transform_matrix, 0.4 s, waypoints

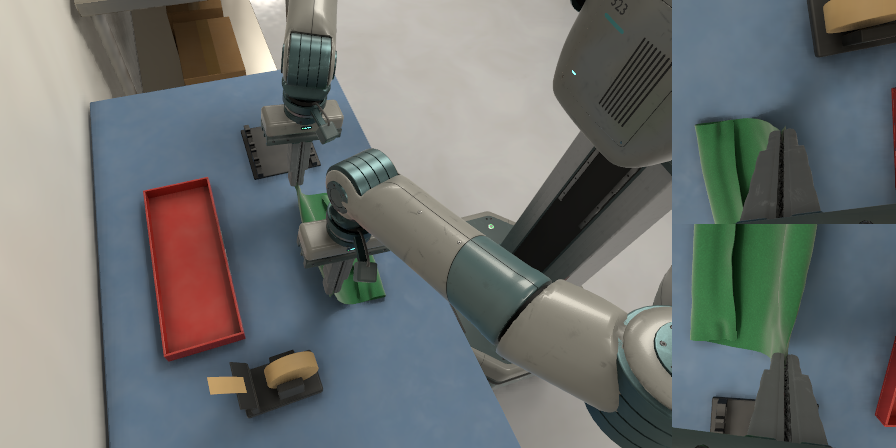R 637 -105 85, 10 0 -99, 99 0 10, 2. L 637 129 85, 10 0 -99, 99 0 10, 2. Base. Camera 758 425 756, -20 -51 -84, -95 30 5
right matrix: 0.001 0.995 0.103 0.637 1.000 -0.001 0.001 -0.105 0.001 0.103 -0.995 0.085; gripper: 0.002
left matrix: -0.001 0.995 0.104 0.637 1.000 0.001 0.002 0.129 0.002 0.104 -0.995 0.085; gripper: 0.002
base: 0.000 0.000 0.000

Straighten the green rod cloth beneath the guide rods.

right matrix: 0.000 0.972 0.237 0.528 1.000 0.001 -0.004 -0.105 -0.004 0.237 -0.972 0.111; gripper: 0.000
left matrix: -0.001 0.971 0.237 0.527 1.000 0.001 0.003 0.129 0.002 0.237 -0.971 0.110; gripper: 0.000
